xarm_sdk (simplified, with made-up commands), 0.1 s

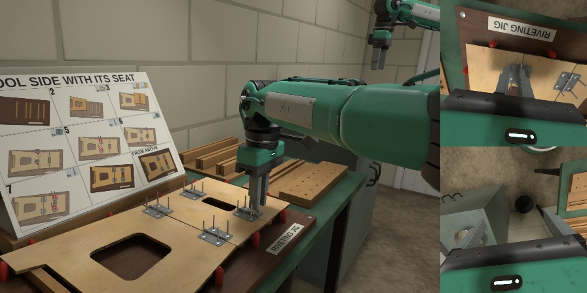R 458 -343 320, 0 0 -100, 0 100 0, 110. L 498 440 54, 0 -1 -100, 1 100 -1, 16. Base. Camera 218 972 338, 56 -78 -27, -81 -59 4
right.set_servo_cartesian([458.3, -343.5, 319.8, 180.0, -0.1, -180.0])
right.set_gripper_position(850)
left.set_servo_cartesian([498.3, 439.8, 54.3, -179.6, 0.1, 179.7])
left.set_gripper_position(125)
base.move(0.0, 0.0, 0.0)

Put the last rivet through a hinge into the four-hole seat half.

right.set_servo_cartesian([458.1, -343.5, 319.9, 180.0, -0.1, -180.0])
left.set_servo_cartesian([498.5, 439.4, 65.3, -179.7, 0.2, 179.7])
left.set_gripper_position(132)
